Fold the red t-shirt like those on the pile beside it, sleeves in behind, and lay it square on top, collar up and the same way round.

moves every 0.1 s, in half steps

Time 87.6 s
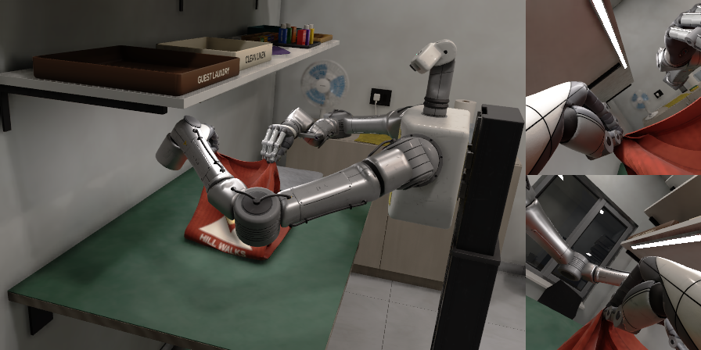C519 R512615600470570436470429436000t519550632i518563637m506554634r489552631e575614722 L467616619523565573481576438000t519448631i523439636m506439636r489446631e503618503

Rt503525487 Lt502479489
Rt503525487 Lt502479489
Rt503525487 Lt502479489
Rt503525487 Lt502479489
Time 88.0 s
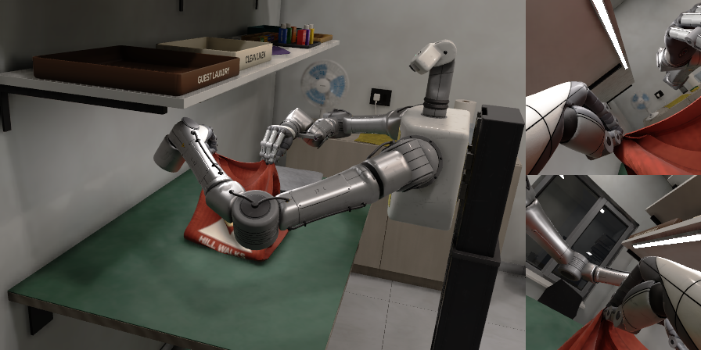C519 R511615598470571436470430436000t519550632i518563637m506554634r489552631e575614722 L466616617523564573481577439000t519448631i523439636m506439636r489446631e503618502

Rt503525487 Lt502479489
Rt503525487 Lt502479489
Rt503525487 Lt502479489
Rt503525487 Lt502479489
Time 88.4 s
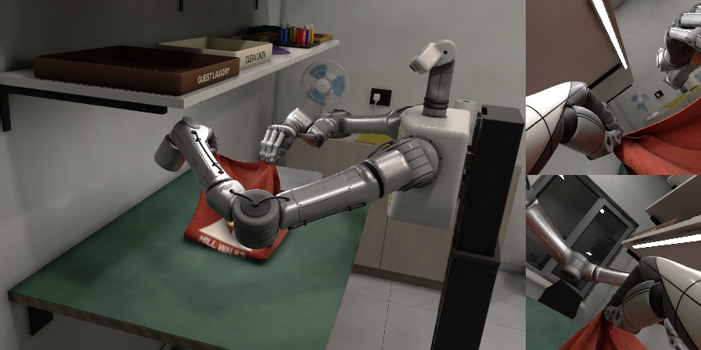C519 R511615598470571436470429436000t519550632i518563637m506554634r489552631e575614722 L466616618523564573481577439000t519448631i523439636m506439636r489446631e503618503

Rt503525487 Lt502479489
Rt503525487 Lt502479489
Rt503525487 Lt502479489
Rt503525487 Lt502479489
Rt503525487 Lt502479489
Rt503525487 Lt502479489
Rt503525487 Lt502479489
Rt503525487 Lt502479489
R503500502t503525487 L503498502t502479489
R507506510t503525487 L509506512496500502500t502479489
